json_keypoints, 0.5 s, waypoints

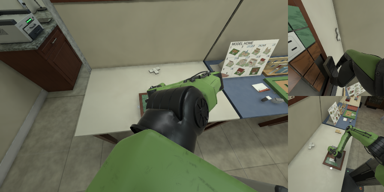R 156 -516 54, -56 -39 -73, 55 -84 3, 19, tips 15 23 124, 14 69 125, 6 45 63, -10 43 56. Base. Head -59 58. Camera 88 -61 683, 27 -46 -85, -86 -51 0
{"arm": {"points": [223.2, -468.6, 141.7, 145.3, -499.7, 53.8, 166.5, -531.9, 54.9], "thumb": [15.2, 23.2, 124.3], "index": [14.4, 68.7, 125.5], "middle": [6.1, 44.8, 62.8], "ring": [-9.9, 43.4, 55.8]}, "base": [0.0, 0.0, 0.000], "head": [-1.038, 1.008]}

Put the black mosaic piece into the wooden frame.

{"arm": {"points": [222.1, -467.9, 143.2, 148.3, -505.9, 55.8, 160.9, -525.0, 56.4], "thumb": [17.1, 51.4, 115.1], "index": [19.1, 40.7, 115.4], "middle": [6.1, 44.8, 62.7], "ring": [-9.9, 43.5, 55.8]}, "base": [-16.6, -0.4, 0.050]}
